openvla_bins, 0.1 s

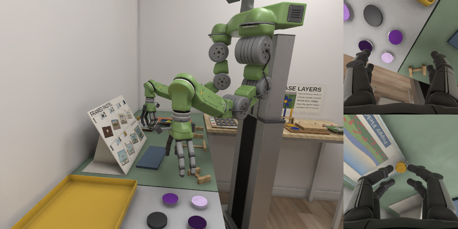R -155 66 1398, -8 98 20, 78 19 -60, 29, tips 18 -23 147, 18 22 147, -18 22 146, -18 -22 146. L 25 161 721, -4 97 25, -32 -25 91, 126, tips 18 74 147, 18 -74 147, -18 -74 147, -18 74 147. Base. Camera 478, 4 -97 -26

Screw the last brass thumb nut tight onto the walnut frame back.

130 129 127 128 87 118 59 128 128 128 128 128 128 128 128 128 128 128 128 128 128 128 128 128 128 255 128 128 128 128 128 128 128 128 128 128 128 128 128 128 128
